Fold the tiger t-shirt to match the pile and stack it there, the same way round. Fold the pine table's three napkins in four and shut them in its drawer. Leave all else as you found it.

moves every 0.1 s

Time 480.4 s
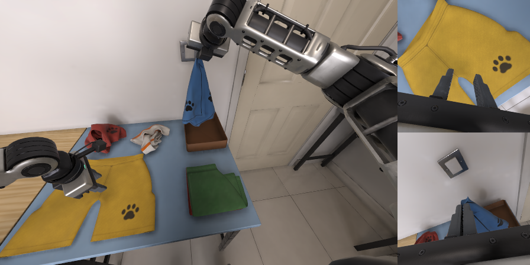C541 R502526385476551583595529509002e578524315 L421604306496597526563522425039e374538241 E490542

R500479494490504515500
R499482494491504515500e500492499
R500487493491504516500
R501491493491504516500
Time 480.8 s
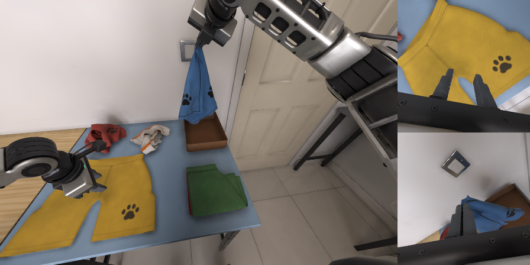C541 R502518382468556576586551498002e578522315 L421604306496597526563522425039e374538241 E490542

R501496492490505513500
R501498492489505510500
R500499491488505508500
R500500490488506508500
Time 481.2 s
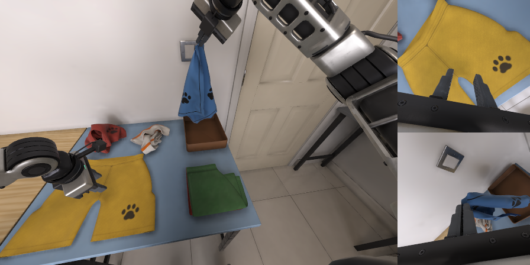C541 R502517379464563569575563482002e577522315 L421604306496597526563522425039e374538241 E490542

R500500490488506509500
R501500489488506509500
R501500488489506509500
R500500488489505509500
